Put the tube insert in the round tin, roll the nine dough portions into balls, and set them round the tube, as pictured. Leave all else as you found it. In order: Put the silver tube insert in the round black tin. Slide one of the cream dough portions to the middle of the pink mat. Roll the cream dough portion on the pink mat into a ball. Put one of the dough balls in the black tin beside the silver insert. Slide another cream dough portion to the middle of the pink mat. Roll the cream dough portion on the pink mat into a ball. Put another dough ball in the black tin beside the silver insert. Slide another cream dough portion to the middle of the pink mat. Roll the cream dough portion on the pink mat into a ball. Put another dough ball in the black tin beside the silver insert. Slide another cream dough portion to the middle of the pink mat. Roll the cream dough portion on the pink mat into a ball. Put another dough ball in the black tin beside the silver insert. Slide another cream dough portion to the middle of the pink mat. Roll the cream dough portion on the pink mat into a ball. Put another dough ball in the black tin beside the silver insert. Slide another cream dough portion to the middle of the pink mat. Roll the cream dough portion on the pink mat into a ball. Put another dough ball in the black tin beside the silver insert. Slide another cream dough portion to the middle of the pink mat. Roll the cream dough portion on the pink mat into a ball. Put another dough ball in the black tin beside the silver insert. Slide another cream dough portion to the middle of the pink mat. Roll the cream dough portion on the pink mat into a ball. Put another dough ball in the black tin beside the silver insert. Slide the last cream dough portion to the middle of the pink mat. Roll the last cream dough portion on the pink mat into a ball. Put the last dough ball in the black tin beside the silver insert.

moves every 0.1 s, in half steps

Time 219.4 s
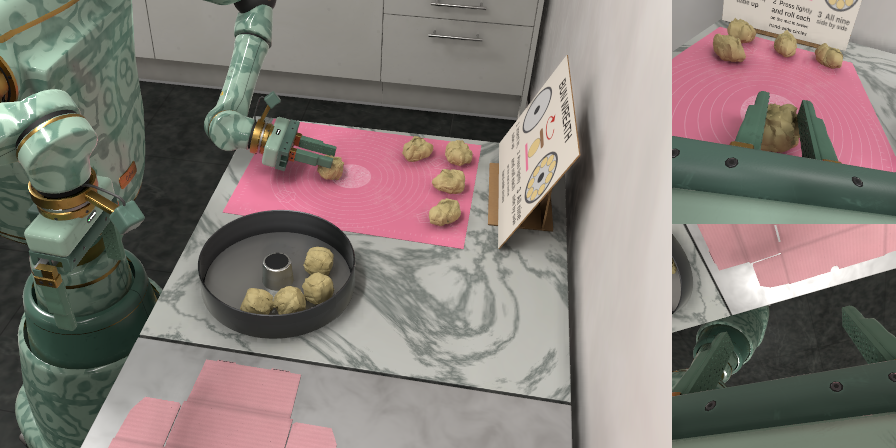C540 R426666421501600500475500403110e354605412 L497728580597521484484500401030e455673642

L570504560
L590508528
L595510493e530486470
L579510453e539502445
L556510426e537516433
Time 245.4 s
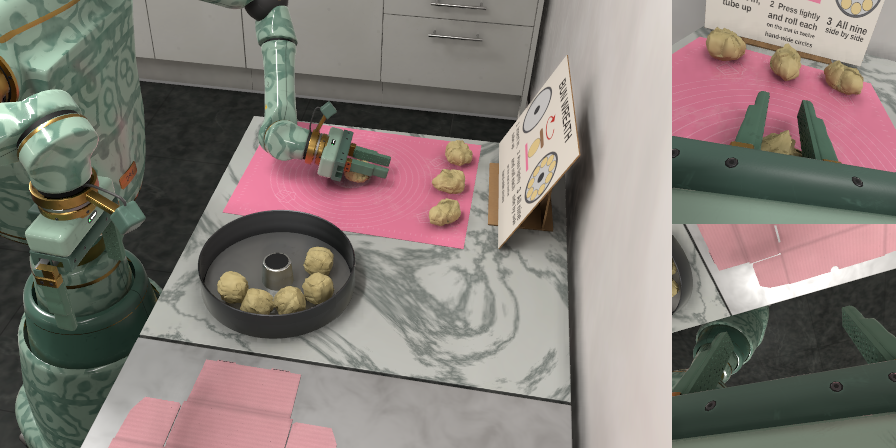C540 R426667421501600500475500403110e354605412 L523731573597521484484500401030e461672633

L445494426
L416492453e490532483
L403492489e478526510
L403492524e467520536
L422498560e463502556
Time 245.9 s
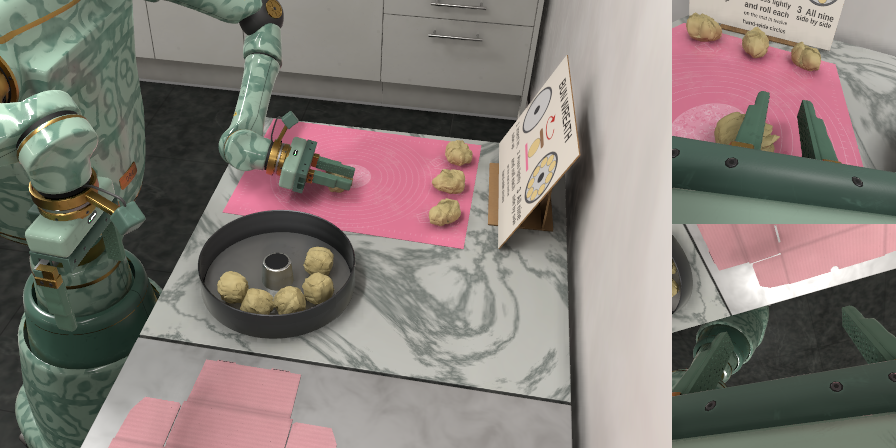C540 R426667421501600500475500403110e354605412 L503729562596521485484500401030e458679632

L453502584e467484566
L501502590e480462563
L542500579e495452548
L572500550
L580506521
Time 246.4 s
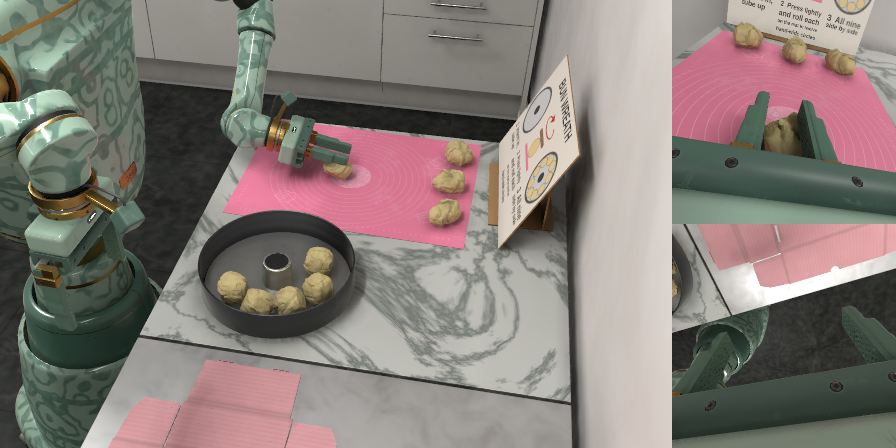C540 R426667421501600500475500403110e354605412 L506729582597521484484500401030e454670645

L563506501
L541500491
L519480491
L501462494
L467468480
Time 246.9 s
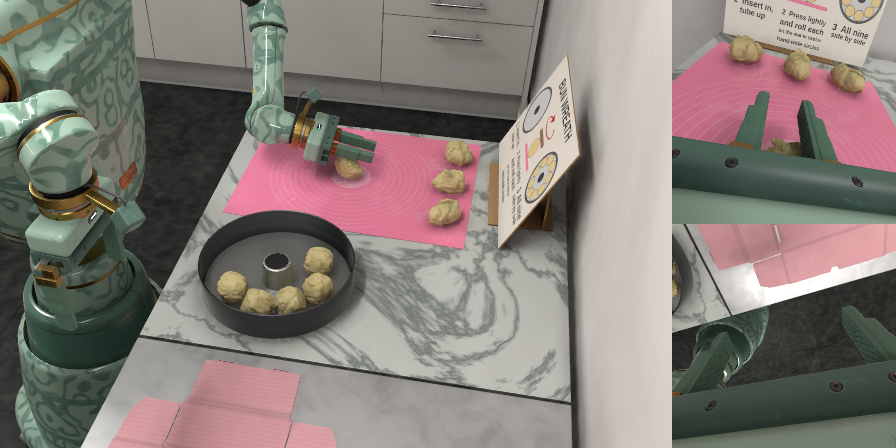C540 R426667421501600500475500403110e354605412 L516726581596521484484500401030e457667644

L439484459e499518487
L426494449e499534476
L431496453
L458498471
L486498492
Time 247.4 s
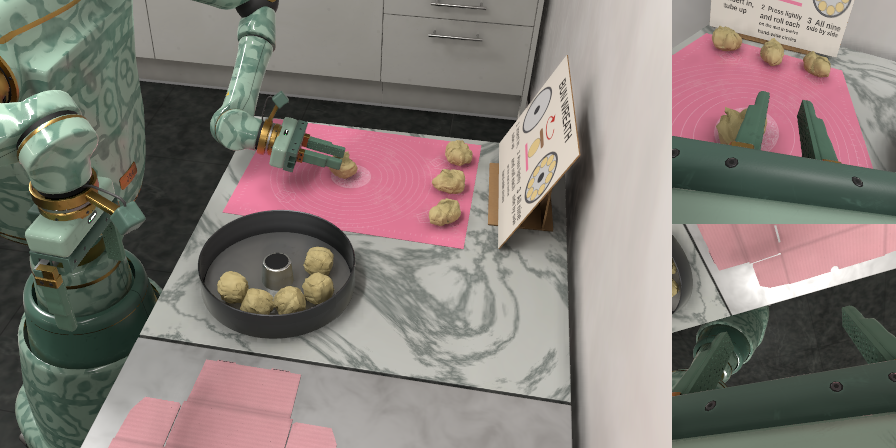C540 R426667421501600500475500403110e354605412 L500724570596521485484500401030e456674640

hold
hold
hold
L506504533
L511510561
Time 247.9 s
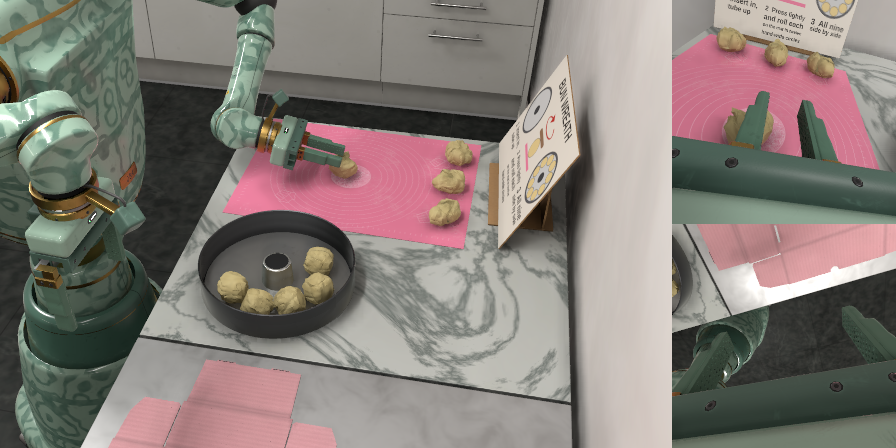C540 R426667421501600500475500403110e354605412 L501725574597521485484500401030e455674641

L507524549
L504532521
L508520521
L519502536e499476517
L549500549e506464516
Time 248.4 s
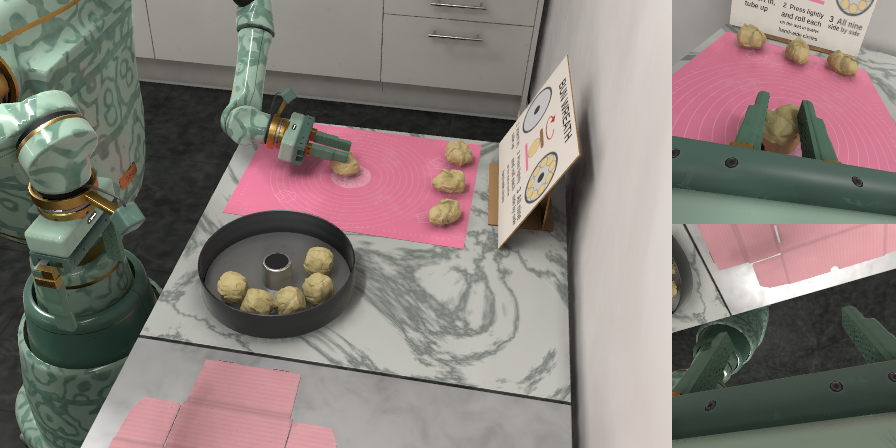C540 R426667421501600500475500403110e354605412 L504729583597521484484500401030e453670646

L578506542
L593510511
L593510475
L570514438
L537514414e538526427
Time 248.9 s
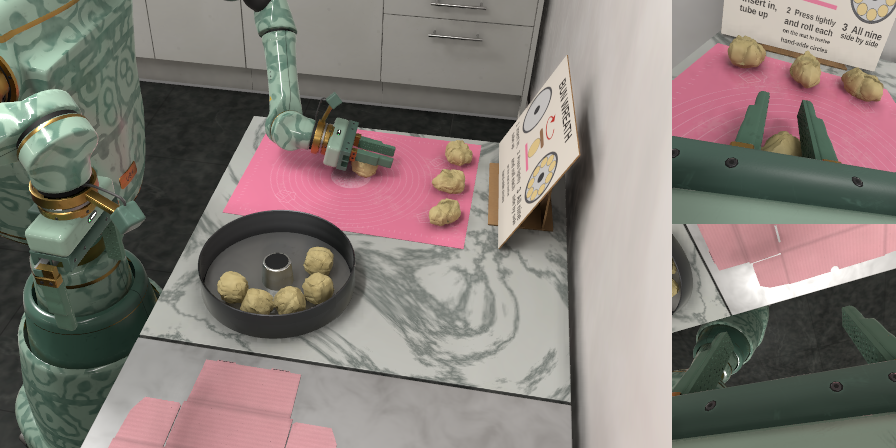C540 R426667421501600500475500403110e354605412 L527732579597521484484500401030e460668639

L491504409e524526439
L452492419e507528459
L418488448e490528487
L399490481e477528512
L404490522e468516539
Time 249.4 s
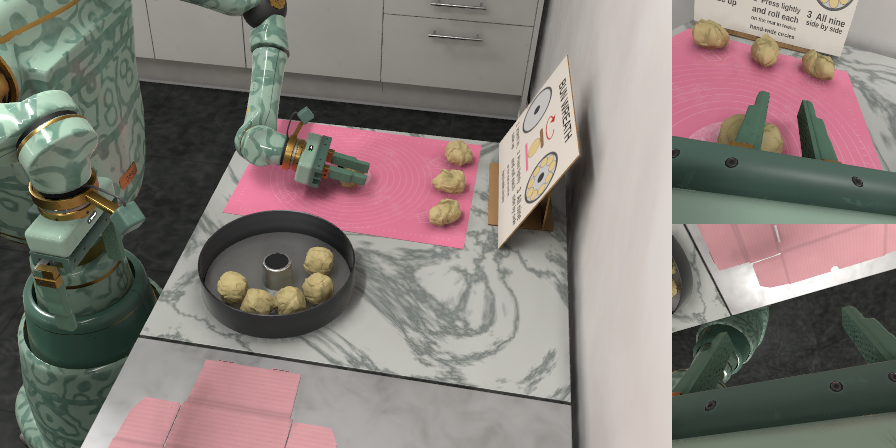C540 R426667421501600500475500403110e354605412 L510729566596521484484500401030e460675632

L418492554e463502556
L453496580e466480564
L493498593
L538502579
L573506557
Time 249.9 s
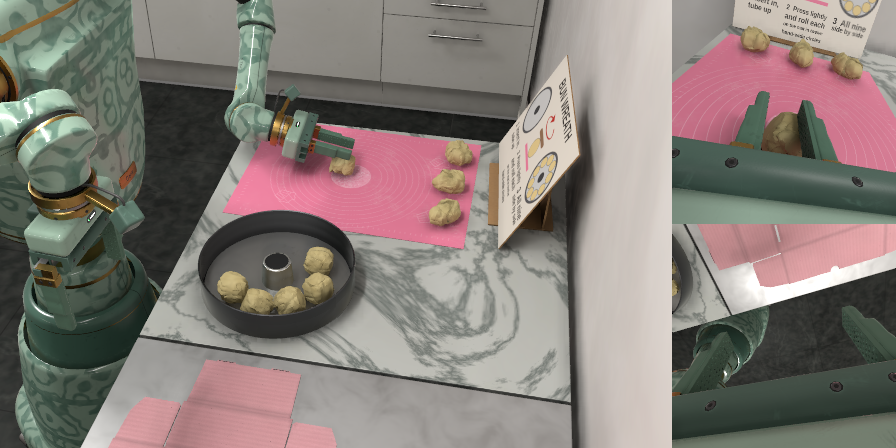C540 R426666421501600500475500403110e354605412 L508729586597521484484500401030e453669647

L593510522
L594512484e537496459
L577512446e545510436
L551512422e539520430
L506504409e525528437
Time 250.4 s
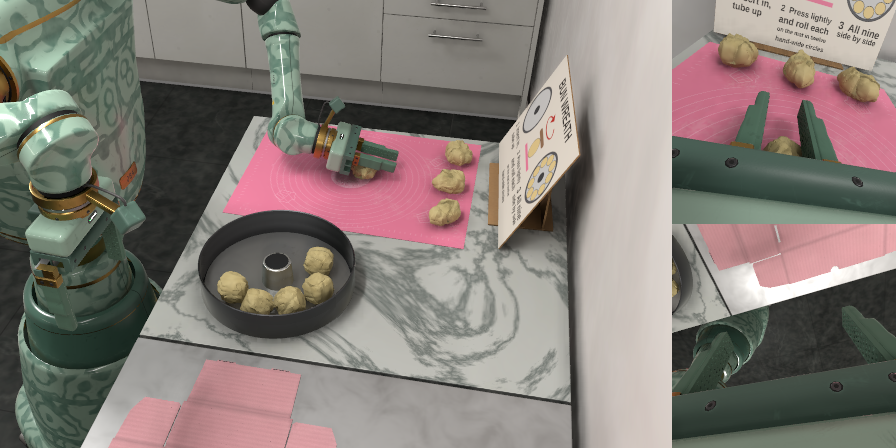C540 R426667421501600500475500403110e354605412 L527732578597521484484500401030e461669636

L464494411e512530453
L429490437e494530478
L406490471e481528505
L400488510e471520531
L409490544e465508550
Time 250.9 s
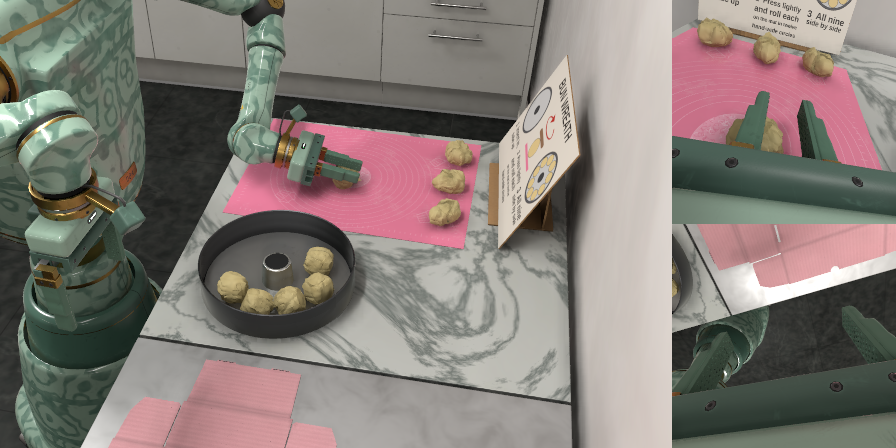C540 R426667421501600500475500403110e354605412 L509729566596521485484500401030e459675634

L442496575e464486563
L480500592e468468565
L527502585e483460549
L565504567e499460528
L588508533e516474498
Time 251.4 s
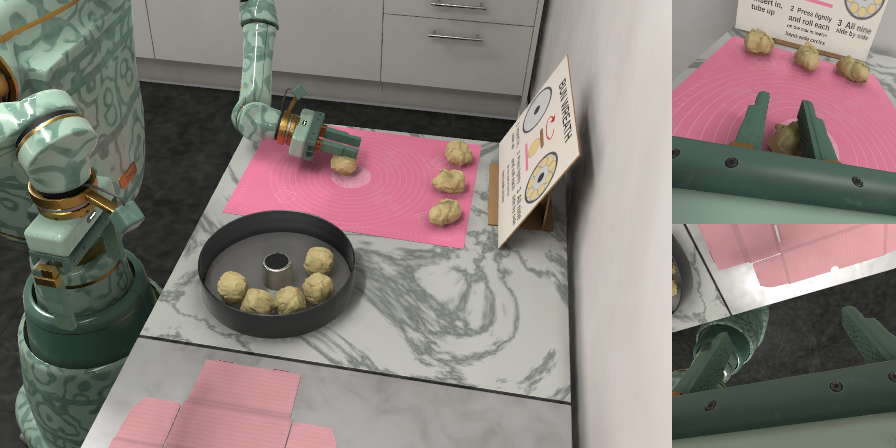C540 R426666421501600500475500403110e354605412 L511729588597521484484500401030e454667647

L596510500e530490471
L585510458e538508447
L561508428e539518434
L518504412e529526436
L475500411e516530448
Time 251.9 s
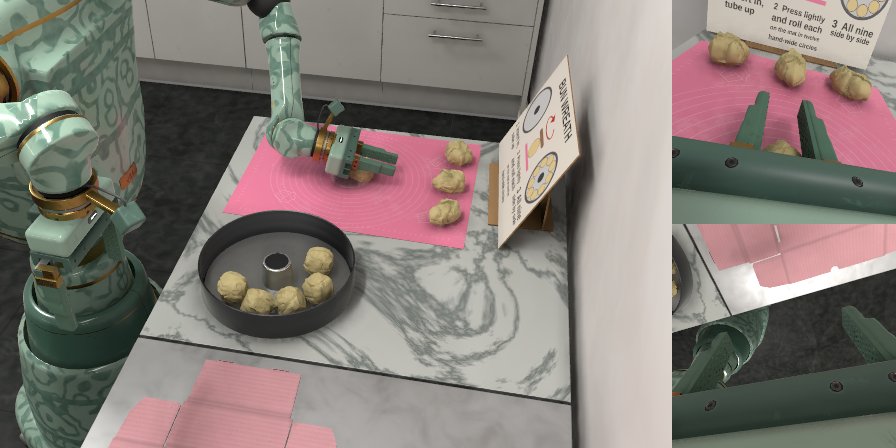C540 R426667421501600500475500403110e354605412 L526731572597521484484500401030e462669634

L441494434
L425490461
L433492489
L454492502
L476478505
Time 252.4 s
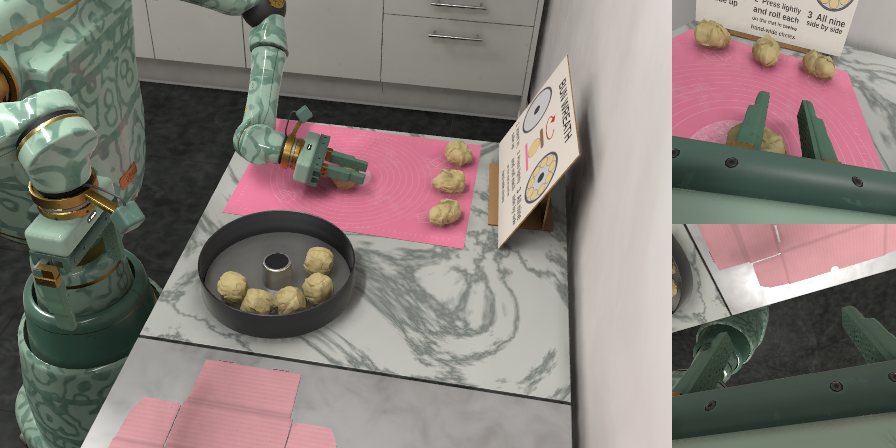C540 R426666421501600500475500403110e354605412 L511729566596522485484500401030e460675633

L484462502
L454468496e493500512
L423486491e482520506
L441496495
hold
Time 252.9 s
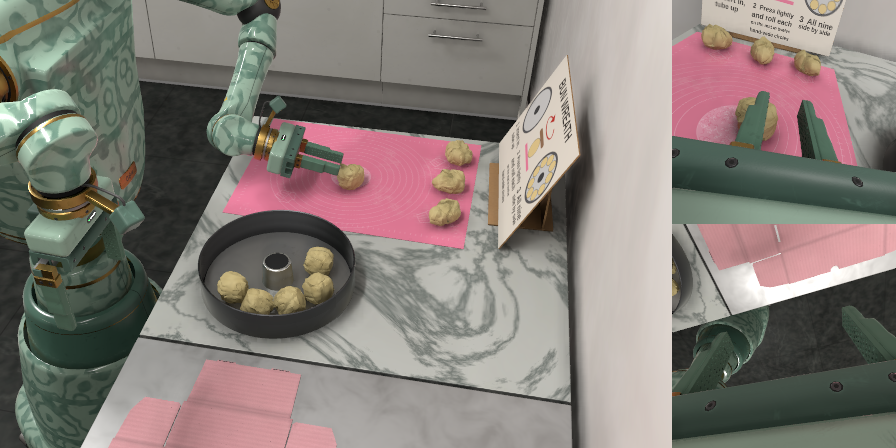C540 R426666421501600500475500403110e354605412 L499724565596521485484500401030e457676636

L496500498
hold
L504500500
L536508507
L570514510
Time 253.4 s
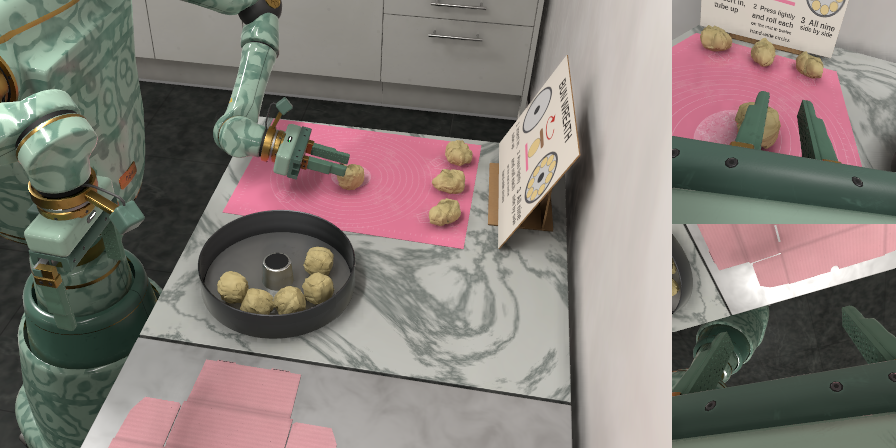C540 R426666421501600500475500403110e354605412 L503724565597521485484500401030e458676635

L584518512
L580518512e522478483
L547526507
L513532499
L491518481
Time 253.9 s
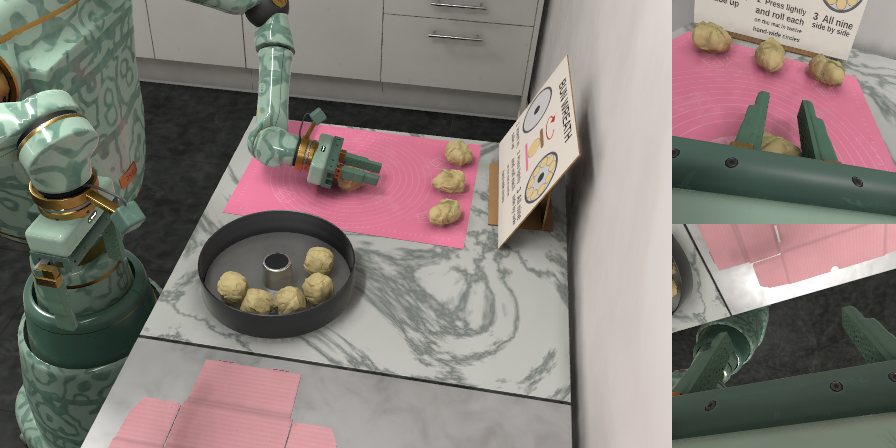C540 R426667421501600500475500403110e354605412 L518732567597521485484500401030e462673631

L477498462
L449490452
L418490458
L402490491e475530509
L405492529e468518534
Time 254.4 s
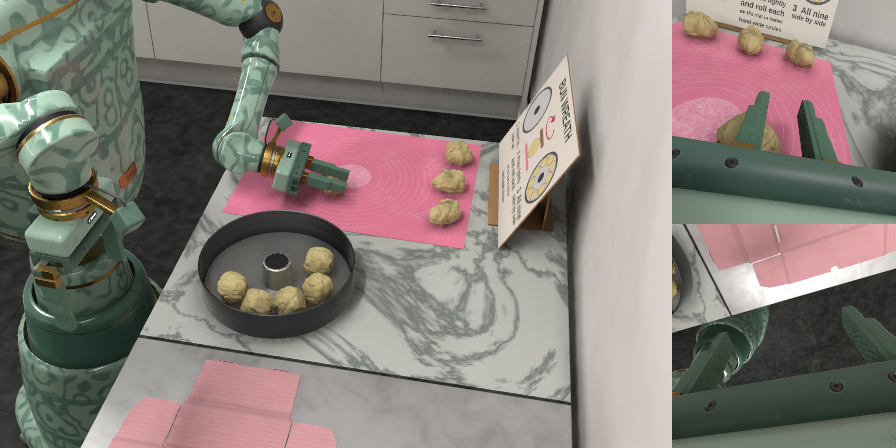C540 R426667421501600500475500403110e354605412 L503729559596521484484500401030e458680629

L429498565e467500558
L460502589e470478570
L509502591e484458563
L553500579e499446548
L584504547
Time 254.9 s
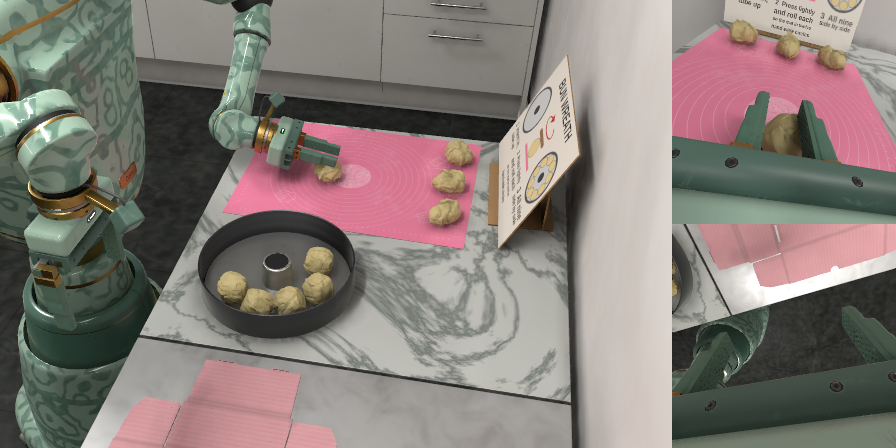C540 R426666421501600500475500403110e354605412 L501729580597521484484500401030e453673644

L597510513
L591510471
L574508438e540508437
L532506414e533520427
L491500405e520532432
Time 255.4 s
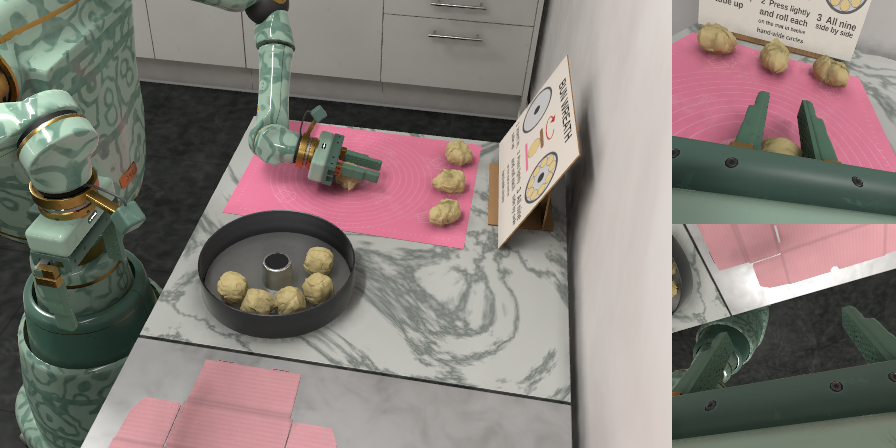C540 R426667421501600500475500403110e354605412 L519731569597521484484500401030e461672632

L446494423
L414492452
L401490492
L404490526
L426496562e466500555
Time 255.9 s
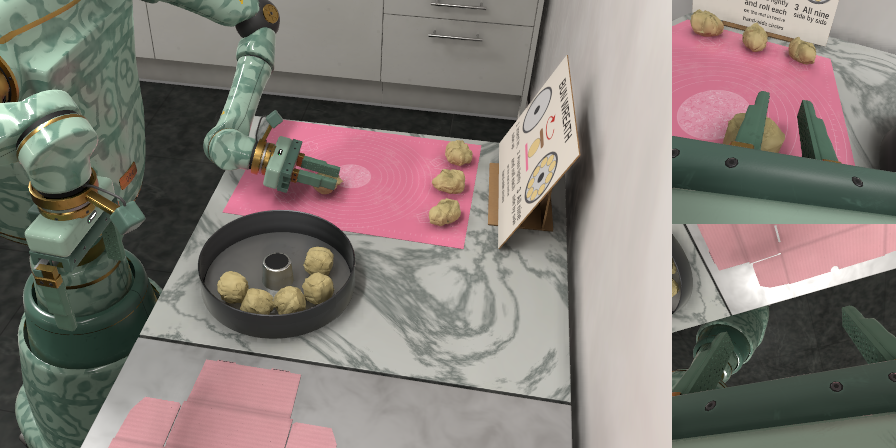C540 R426666421501600500475500403110e354605412 L496729562596522484484500401030e456681631

L456502588e472476566
L506500592e486456564
L550498582e498446551
L580504552e512456523
L595510517e526472489
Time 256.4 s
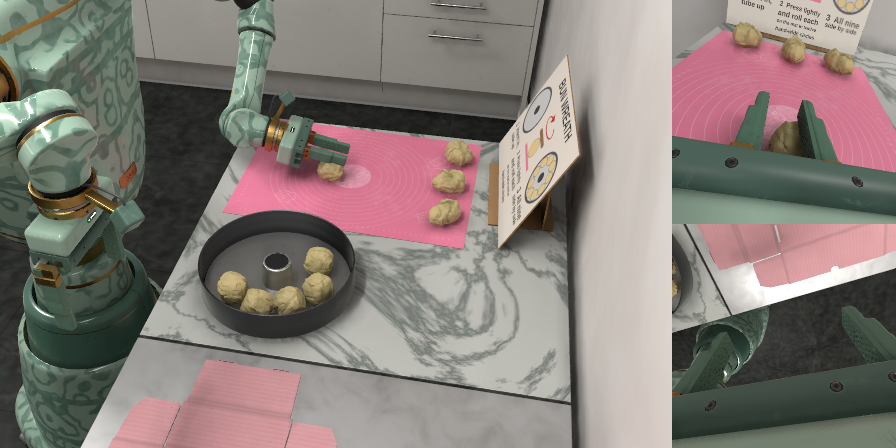C540 R426666421501600500475500403110e354605412 L506729581597521484484500401030e454671644

L592510474
L575508441
L536506415
L495500404
L450494420e503536451
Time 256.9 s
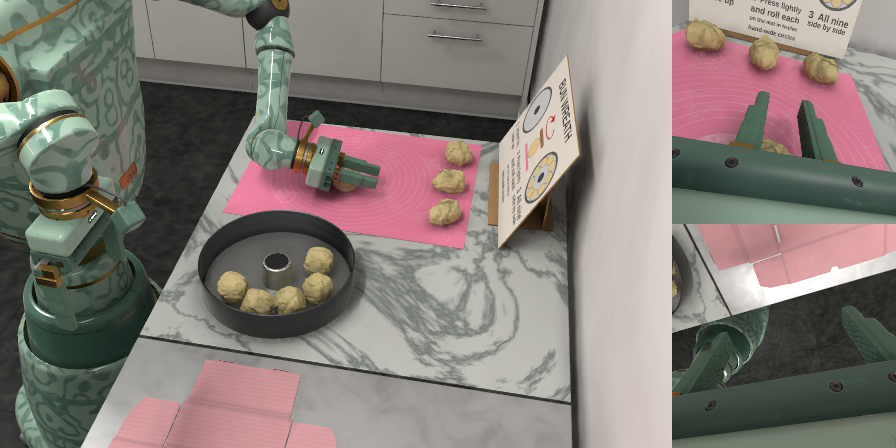C540 R426667421501600500475500403110e354605412 L516731562597521485484500401030e462675630

L416490447e489534476
L402490486e475532507
L401490523e466524533
L422496560
L454502587
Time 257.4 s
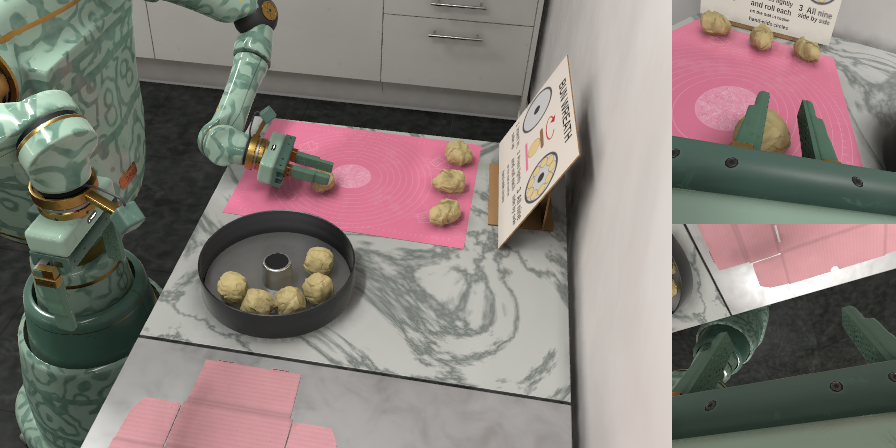C540 R426667421501600500475500403110e354605412 L494729567596521484484500401030e455681634

L502502592
L547500579
L575502547e516454518
L584506518
L567506496
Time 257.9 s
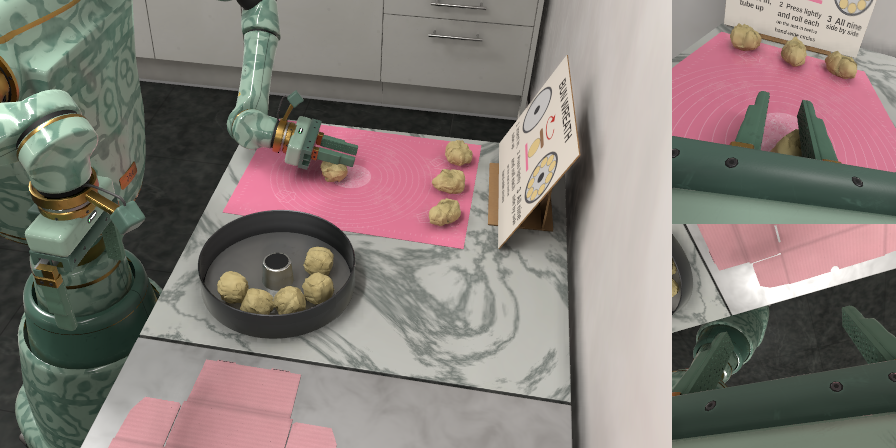C540 R426667421501600500475500403110e354605412 L509730580597521484484500401030e456670643

L541502489
L518482493
L499464493
L466470477
L439486461e497524486
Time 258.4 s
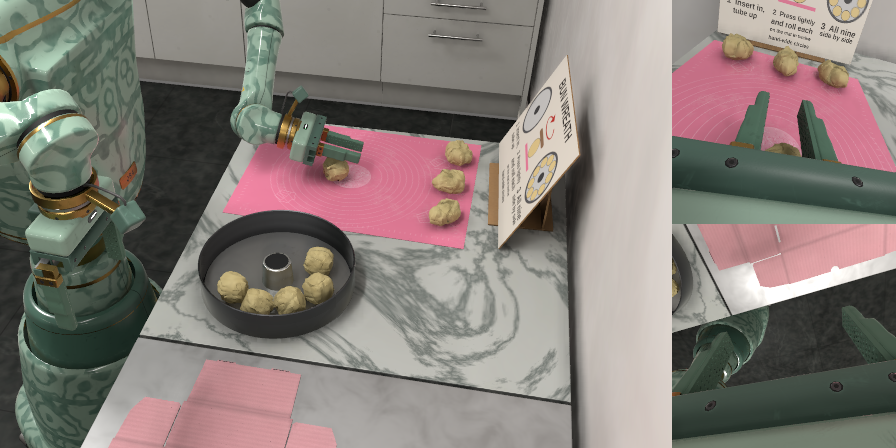C540 R426666421501600500475500403110e354605412 L508725575596521484484500401030e457669642

L425494453e495538476
L428494454e491542475
L455496472
hold
hold
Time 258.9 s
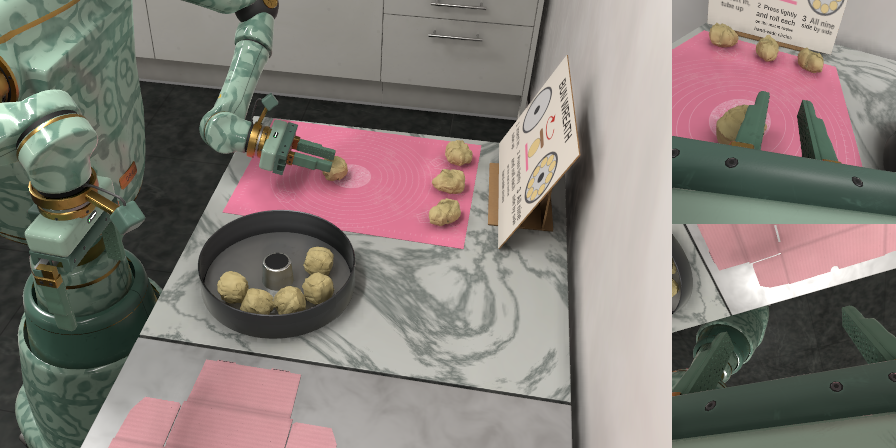C540 R426666421501600500475500403110e354605412 L496724568597521485484500401030e456676638

hold
L506504531
L510510559
L507522544
L505530519
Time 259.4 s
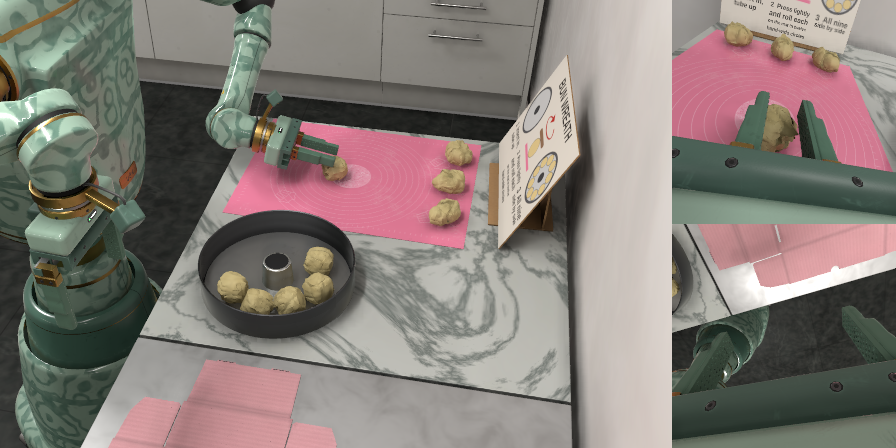C540 R426666421501600500475500403110e354605412 L497727576597521484484500401030e454673643

L509518524
L520502539
L551500548e507462518
L580506541e518464503
L596510509e528480479
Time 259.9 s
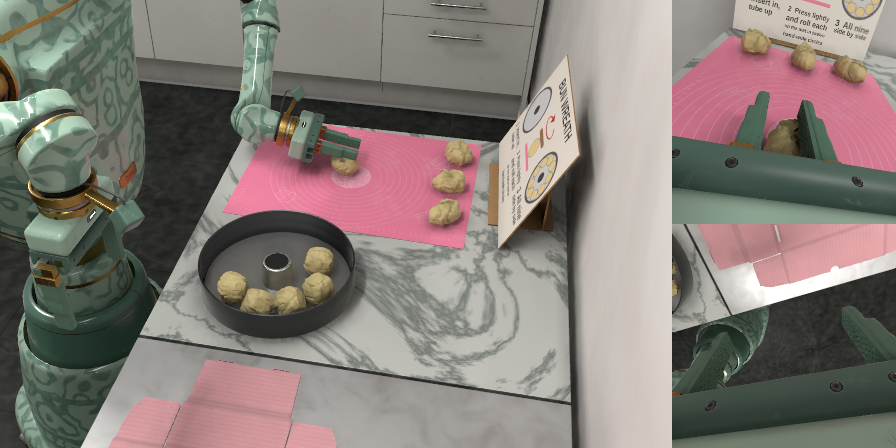C540 R426666421501600500475500403110e354605412 L511729585597520484484500401030e455668646

L591512469e537500455
L566510432e538516436
L532510409e531528426
L482502410e516532442
L438492421e500534463
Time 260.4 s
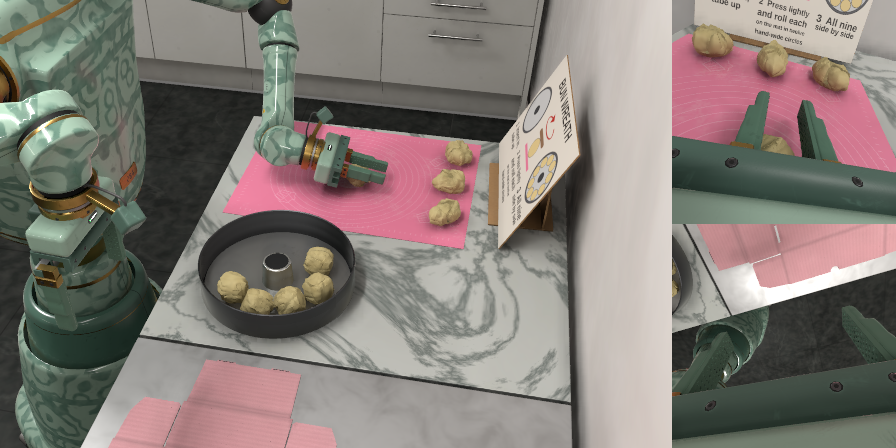C540 R426667421501600500475500403110e354605412 L520731566597521485484500401030e463672630

L408488456e483534493
L398488495e472528519
L408490537
L427492569
L471496588
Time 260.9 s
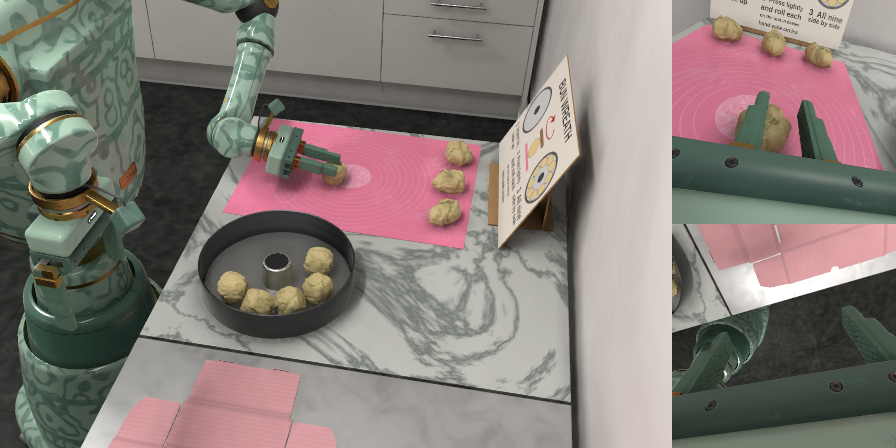C540 R426667421501600500475500403110e354605412 L498728570596521484484500401030e456676638

L515500591
L559504571e501452533
L587508541e518464503
L598510500e531484474
L589512464e536502450
